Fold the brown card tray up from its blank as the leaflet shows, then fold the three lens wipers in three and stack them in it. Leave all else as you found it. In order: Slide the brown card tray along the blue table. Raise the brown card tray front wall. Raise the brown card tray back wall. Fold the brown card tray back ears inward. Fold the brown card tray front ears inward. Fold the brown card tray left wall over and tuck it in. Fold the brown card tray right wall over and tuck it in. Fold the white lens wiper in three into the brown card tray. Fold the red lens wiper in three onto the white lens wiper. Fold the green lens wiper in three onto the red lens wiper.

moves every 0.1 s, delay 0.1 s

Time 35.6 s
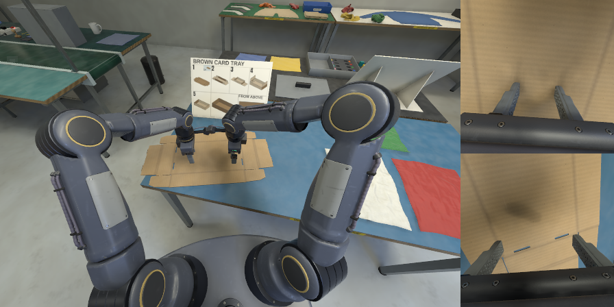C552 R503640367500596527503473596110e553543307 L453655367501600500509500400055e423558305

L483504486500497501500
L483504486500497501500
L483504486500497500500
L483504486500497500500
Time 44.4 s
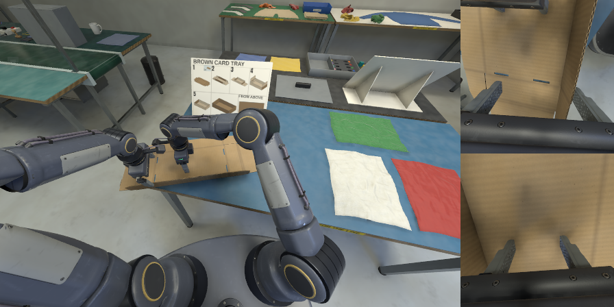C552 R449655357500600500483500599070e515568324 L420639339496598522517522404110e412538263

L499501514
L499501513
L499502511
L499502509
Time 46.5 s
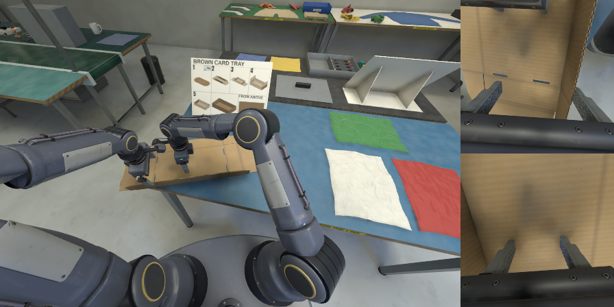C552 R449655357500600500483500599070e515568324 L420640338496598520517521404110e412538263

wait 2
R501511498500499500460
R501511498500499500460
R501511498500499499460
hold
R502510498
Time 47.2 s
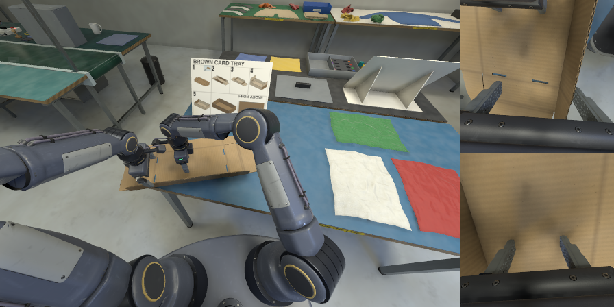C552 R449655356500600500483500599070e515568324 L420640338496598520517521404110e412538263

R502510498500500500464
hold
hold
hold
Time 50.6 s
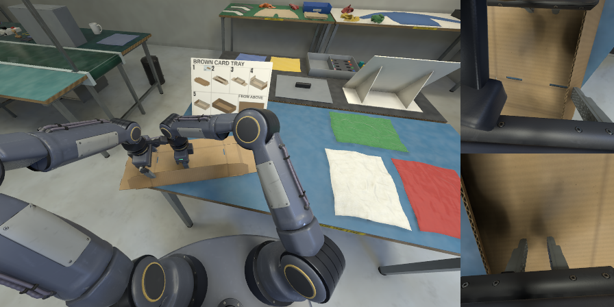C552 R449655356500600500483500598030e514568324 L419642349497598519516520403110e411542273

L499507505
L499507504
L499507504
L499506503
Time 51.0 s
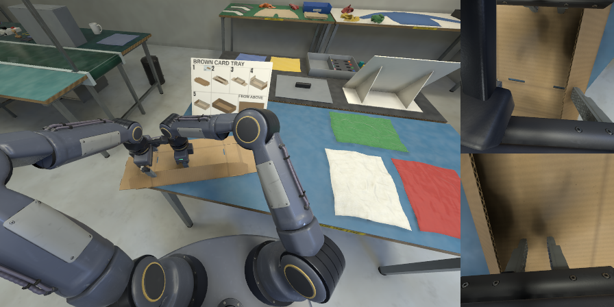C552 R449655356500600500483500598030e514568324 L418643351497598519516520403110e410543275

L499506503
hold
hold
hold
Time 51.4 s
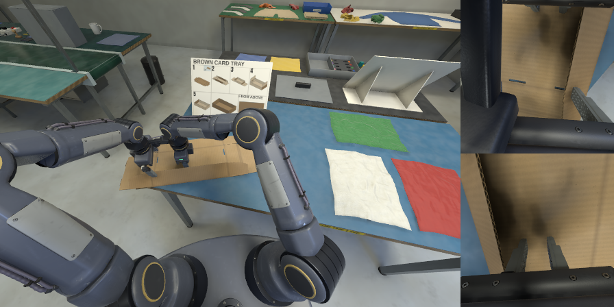C552 R449655357500600500483500598030e514568324 L418644351497598519516519403110e410543276

hold
hold
hold
hold
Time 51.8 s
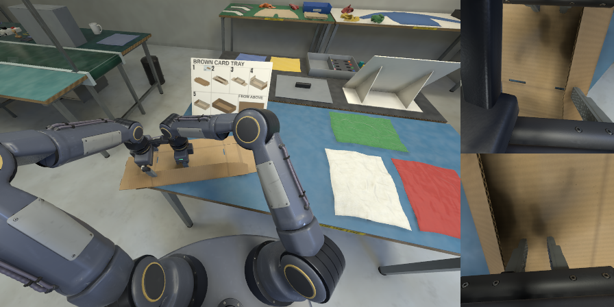C552 R449655357500600500483500598030e514568324 L418644352497598519516519403110e410543276

hold
hold
L500500498
L501496495
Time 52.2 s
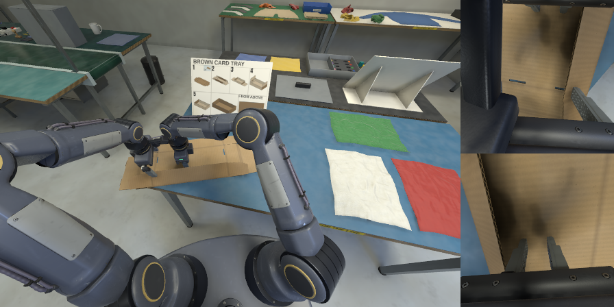C552 R449655356500600500483500598030e514568324 L418644352497598519516519403110e410543276

L501493492
L502492490
L502492487
L502493485
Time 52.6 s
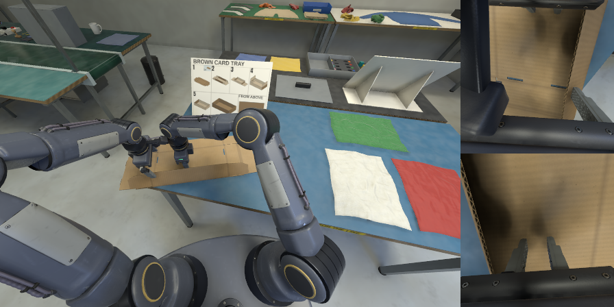C552 R449655356500600500483500598030e515568324 L419642349497598520517520403110e411541272

L503494484
L503496484
L503498484
L503501485
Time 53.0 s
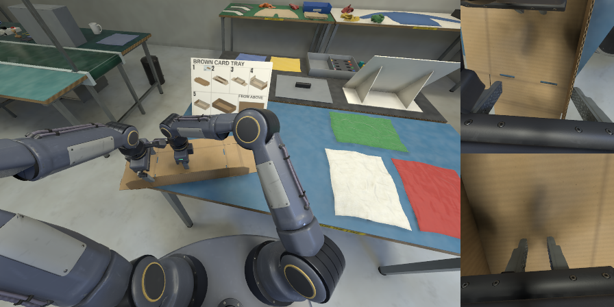C552 R449655356500600500483500598030e515568324 L420639342496598520517521404110e412539266

L502501487
L501501491
L501501495
hold
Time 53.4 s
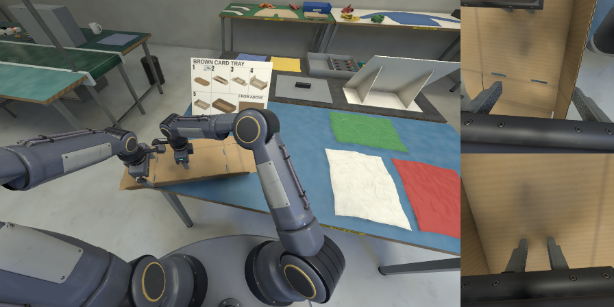C552 R449655356500600500483500598030e515568324 L420640338496598521517521404110e413538262

hold
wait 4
L501500500
hold
hold
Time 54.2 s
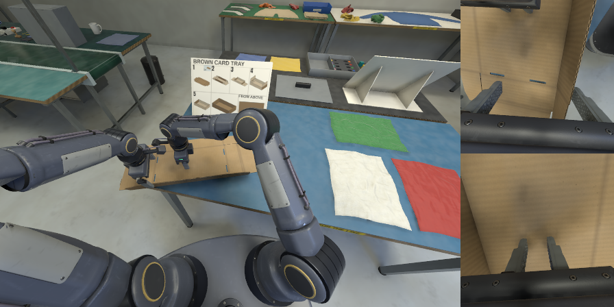C552 R449655356500600500483500598030e515568324 L421640337496598520517521404110e413538262

hold
L501491496
L501483493
L501480495498500500500
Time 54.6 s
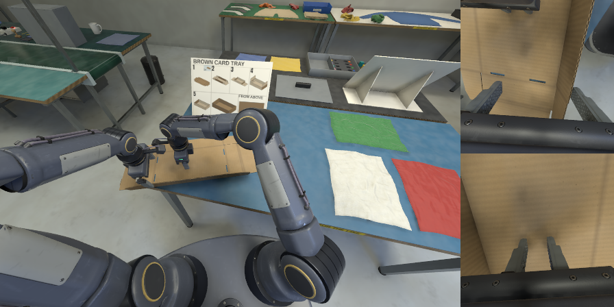C552 R449655356500600500483500598030e515568323 L421638336496598520517521404110e413537261

L500482500495500499500
L496487511492500499500
L492491522489500498500
L489495532488501498500
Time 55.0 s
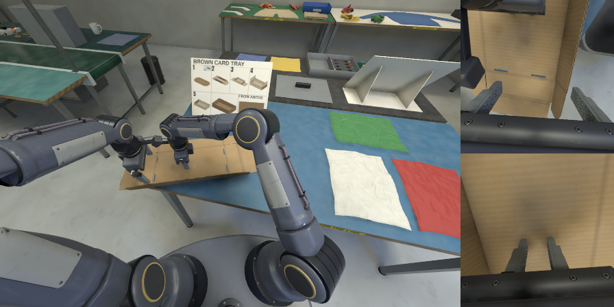C552 R449655357500600500483500598030e514568324 L420632339498599512517513402110e413537260

L489496535488501498500
L491498534489500499500
L494501533490500499500
L495504535491500499500
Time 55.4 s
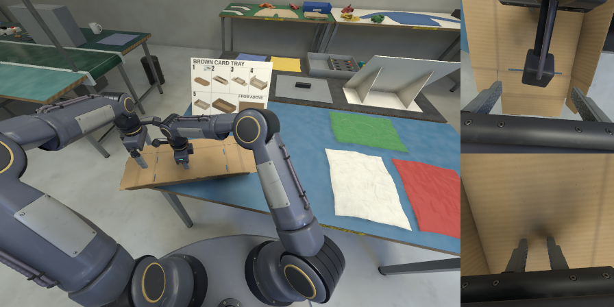C552 R449655356500600500483500598030e515568323 L415630353501600495516495401110e410545279

L494506536491500499500
L494509537491500499500
L495512537491500499500
L496514534492500499500
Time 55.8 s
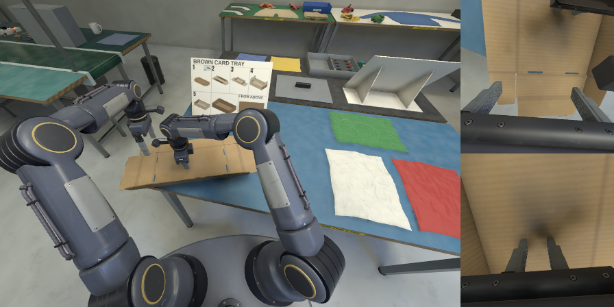C552 R449655356500600500483500598030e515568323 L413634368503598481516481403110e411558299

L496515529492500499500
L496516523492500499500
L497518516492500499500
L499520507494499499500
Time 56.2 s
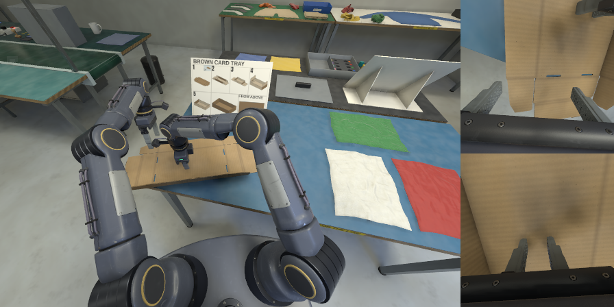C552 R449655356500600500483500598030e515568323 L411640378505595469515469406110e417579317

L501523499
L501523494499500500500
L501521491
L501519491
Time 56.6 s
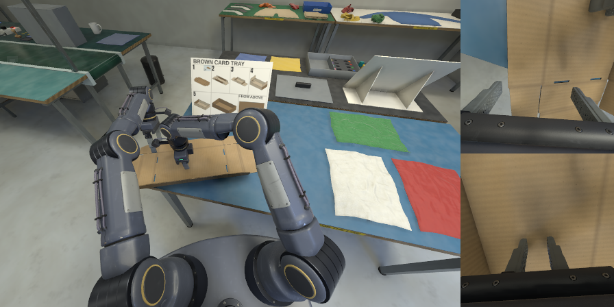C552 R449655356500600500483500598030e515568323 L411650378506593464515464408110e419588322

L501514492
L501507495
hold
hold
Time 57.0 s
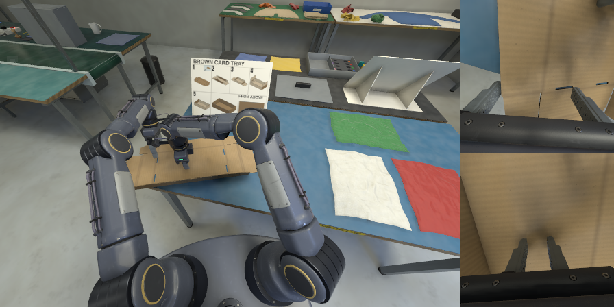C552 R449655356500600500483500598030e515568323 L412655376506593465515464408110e416586320

hold
L501498497
L501497496
L501494497
L501492498
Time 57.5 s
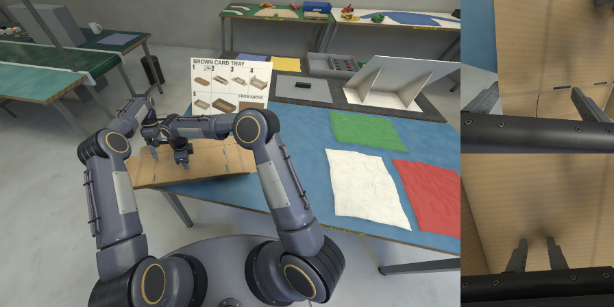C552 R449655356500600500483500598030e515568323 L412654375506593465515464408110e416584319

L501488498
L501486498
L501485497
L501484496
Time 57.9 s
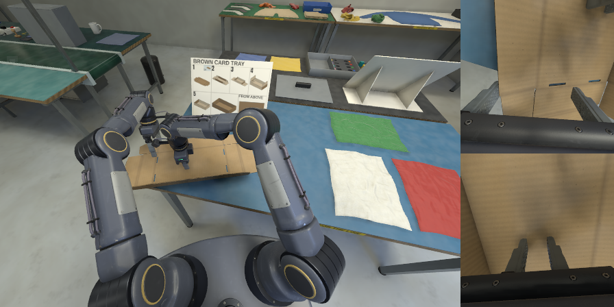C552 R449655356500600500483500598030e515567323 L412650374506593465515464408110e416582318

L501483494
L502483493
L502484491501500500500
L503485489502500500500
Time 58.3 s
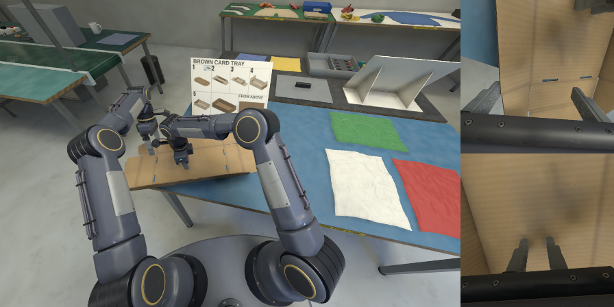C552 R449655356500600500482500598028e515567323 L412645372506593465515464408110e416579316

L503487487504500500500
L503489486505500501500
L504491485505500501500
L505492484505500501500e491479479
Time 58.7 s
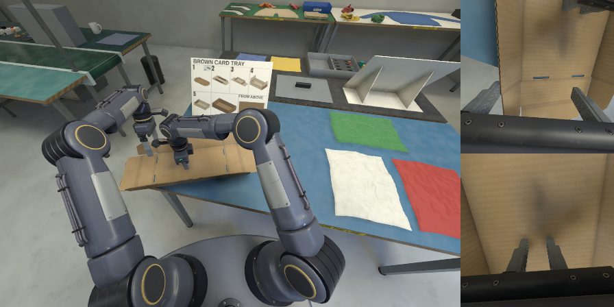C552 R449655356500600500482500598028e515567323 L413641368505595470516470406110e413570310

L505494484504500500500
L505496484504500500500
L506499484504501500500
L506500484504501500500
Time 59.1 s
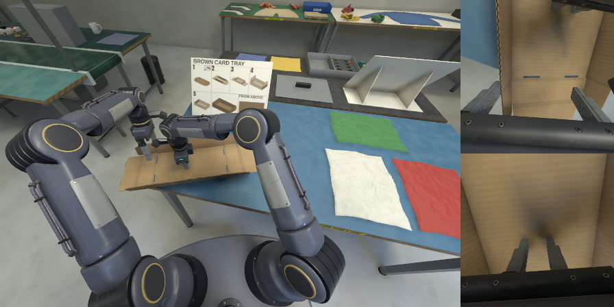C552 R449655356500600500482500598028e515567323 L414639363504597477516476404110e410561302

L506502484503501500500
L506503484
L507504484
L507505485
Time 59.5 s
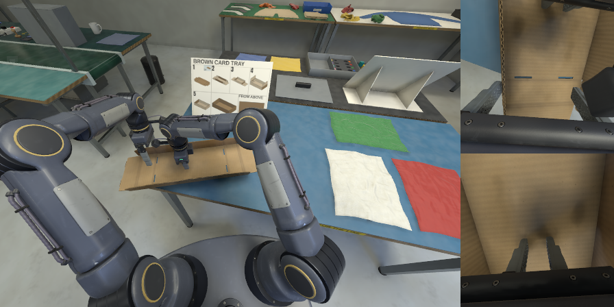C552 R449655356500600500482500598028e515568323 L415640357503598481516481403110e409556295

L506506487
L505507488
L504508490
L503508491
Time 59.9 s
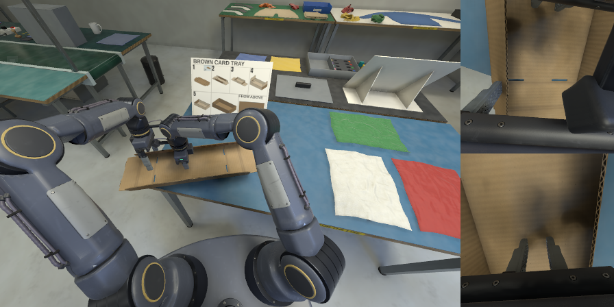C552 R449655356500600500482500598028e515568323 L416642353503598482516481403110e409554292

L503508492
L502507493
hold
hold
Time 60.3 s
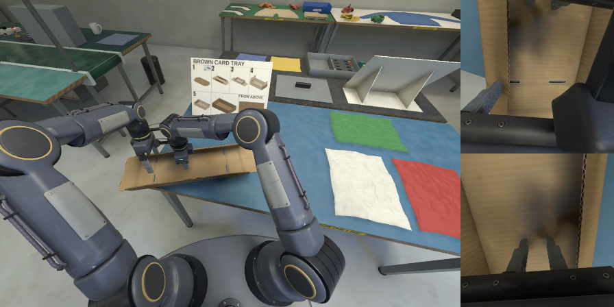C552 R449655356500600500482500598028e515568323 L417643352503598482516482403110e408553292

hold
hold
hold
L501500499
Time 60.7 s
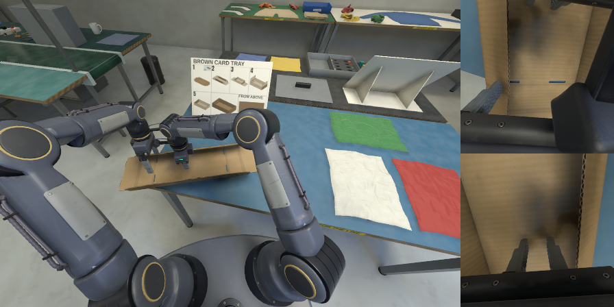C552 R449655356500600500482500598028e515568323 L417643352503598482516482403110e408553291

L501496501
L500492506
L500491510
L499491513
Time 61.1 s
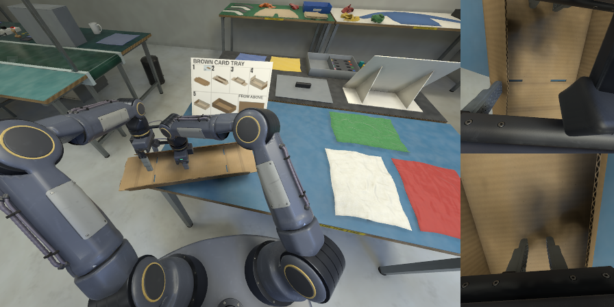C552 R449655356500600500482500598028e515568323 L416641354503598481516481403110e409554292

L499493515
L498496517499500500500
L498498518
L498501518
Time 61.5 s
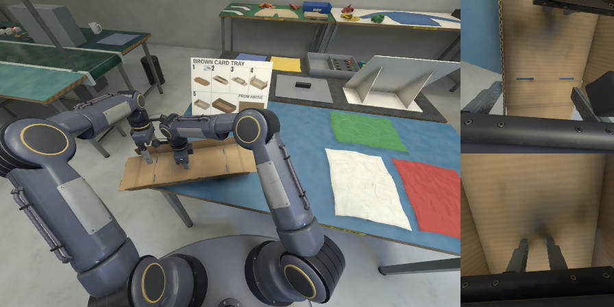C552 R449655356500600500482500598028e515568323 L415639360503598480516480403110e410557297

L498503516
L499502510
hold
hold
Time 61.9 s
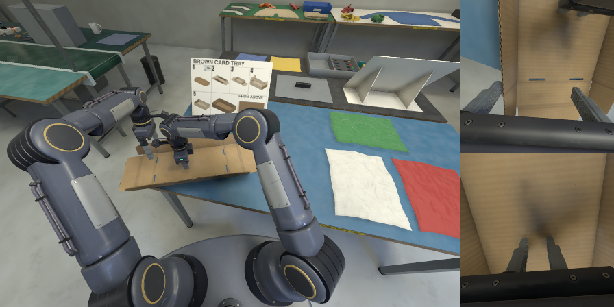C552 R449655356500600500482500598028e515568323 L415640366503598480516479403110e411561302

hold
hold
R503503500 L499500500500500500497
R505495501 L497501502499500500489
R509485503 L495502503498500500500
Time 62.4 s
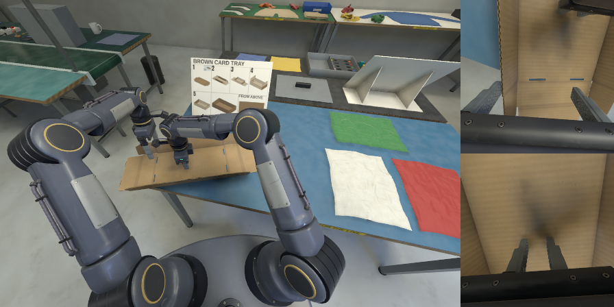C552 R449655356500600500482500598028e515567323 L415640366503598480516479403110e411561302

R510476503500500500500 L495501503498500500484
R514477505499500500500 L494501503498500499500
R517483507498500500500 L494502504498500499493
R522487509497500500500 L493502504498500500500
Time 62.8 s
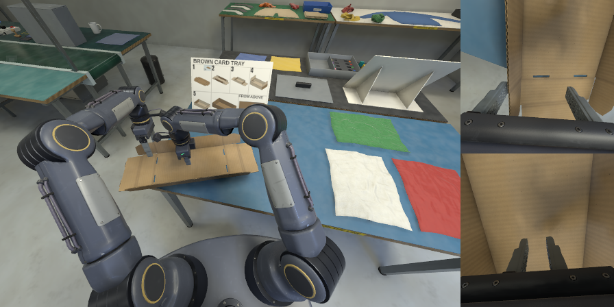C552 R453647357500600499483501598028e519564322 L412641367504597477516476404092e411565305

R525488511497500500500 L493502504498500500492
R528489513497500499500 L493502503498500500500
R531490515498500499500 L493503503498500500493
R532491516498500500500 L494502503498500500500
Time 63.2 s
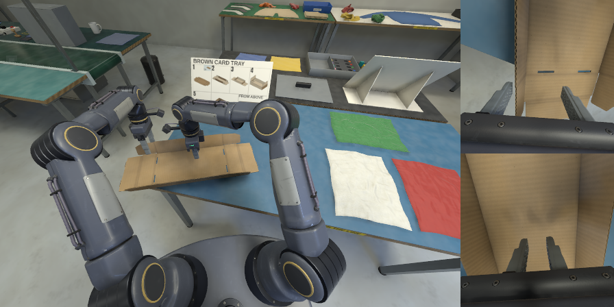C552 R463642362501600495483505598028e526562323 L409642369505596474516473405077e411569308

R534492517497500500500 L493502503498500500492
R533493518497500499500 L493502503
R533494518497500499500 L492502504499500500492
R533495519 L491501504
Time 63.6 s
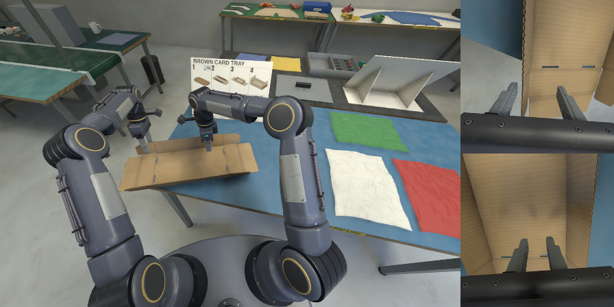C552 R476639370502600491483509598028e533562325 L405643371505596471515471406062e411573311

R533496520498501500500 L491502504499500500492
R530497520497501499500 L491502503499500500500
R527498520497500499500 L492502503499500500492
R526500523497500499500 L492502502499500500500
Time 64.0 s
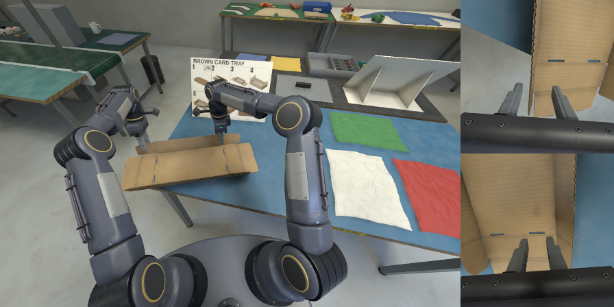C552 R489637378502599488483513598028e539564327 L402644373505595470515469406046e411578313

R526502526497500499500 L493502501499500500493
R524506527496500499500 L494503500
R521509525496500499500 L495504500499500500496
R513513515495500499500 L497505498
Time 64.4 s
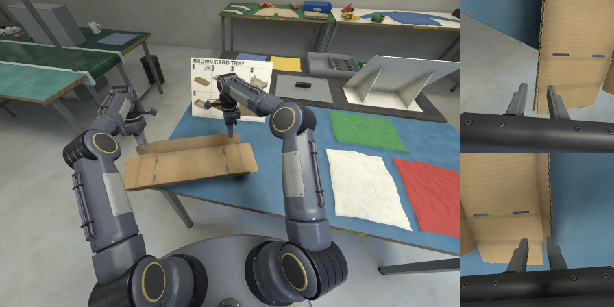C552 R499638389503598483483518597028e539572332 L398645374505595468515468407031e411582315

R506516504493500499500 L498506497500500500497
R502520496493500499500 L499507496
R502523493494500499500 L499506496
R502521492495500499500 L500505496
